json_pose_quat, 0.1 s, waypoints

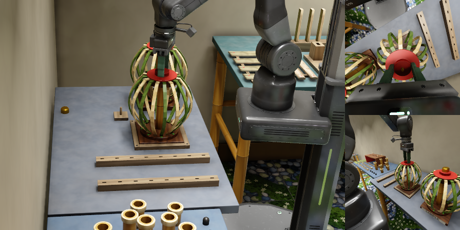R 442 87 1006, 0 0 -100, 20 98 0, 47. Base. Camera 410 1807 1742, 0 -89 -46, -100 -2 5
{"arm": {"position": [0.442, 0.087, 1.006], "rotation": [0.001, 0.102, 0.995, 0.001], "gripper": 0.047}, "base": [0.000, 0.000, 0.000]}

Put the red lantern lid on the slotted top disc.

{"arm": {"rotation": [0.001, 0.103, 0.995, 0.001], "gripper": 0.061}}
